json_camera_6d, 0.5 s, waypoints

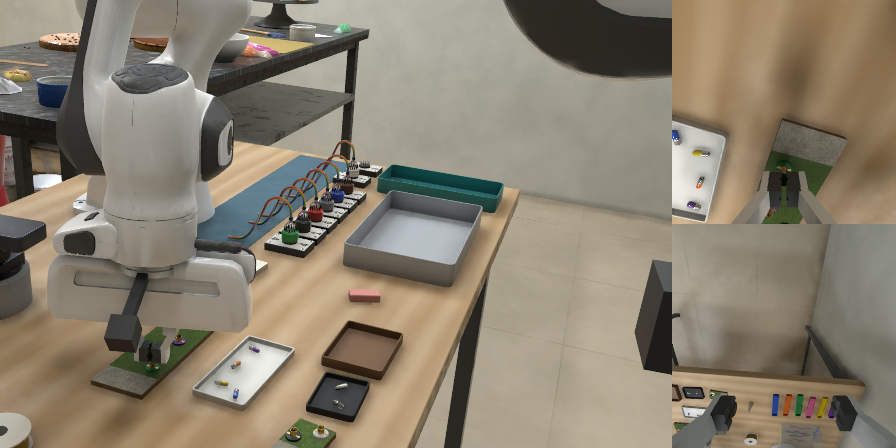R 177 104 320, -7 93 37, -25 34 -90, 80. L -190 130 758, -7 94 32, -100 -8 1, 4. Camera 444, 7 -93 -37
{"right": {"position": [0.177, 0.104, 0.320], "rotation": [0.965, 0.155, -0.211, -0.252, 0.344, -0.904], "gripper": 0.080}, "left": {"position": [-0.190, 0.130, 0.758], "rotation": [-0.031, 0.319, -0.947, -0.997, -0.080, 0.006], "gripper": 0.004}}

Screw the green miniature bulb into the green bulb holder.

{"right": {"position": [0.177, 0.104, 0.320], "rotation": [0.965, 0.155, -0.211, -0.253, 0.345, -0.904], "gripper": 0.080}, "left": {"position": [-0.190, 0.130, 0.758], "rotation": [-0.031, 0.320, -0.947, -0.997, -0.072, 0.008], "gripper": 0.016}}
